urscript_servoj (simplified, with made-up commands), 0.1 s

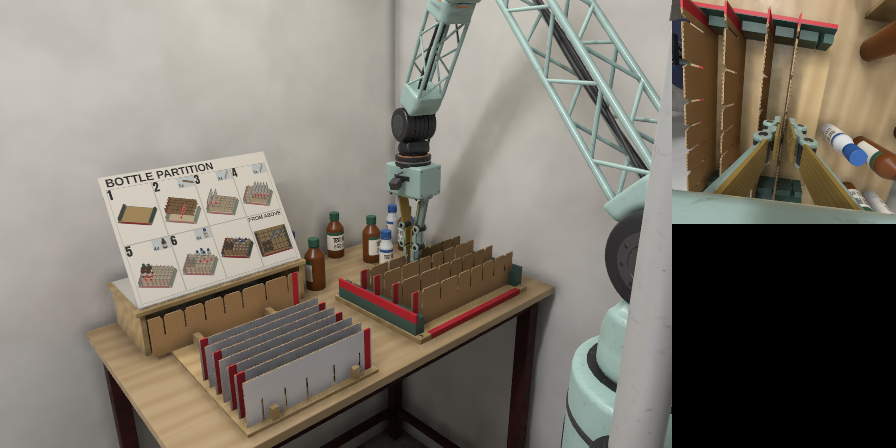R joints 16 38 112 0 30 -106, 709 -198 106, 0 0 -100, 100 0 0, 12. Torso joints 147. Camera -198 757 620, 75 -58 -31, -62 -78 -4
servoj([0.2819, 0.6610, 1.9613, -0.0052, 0.5176, -1.8487])
rq_move(238)
set_torso([0.147])

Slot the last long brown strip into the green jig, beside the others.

sync()
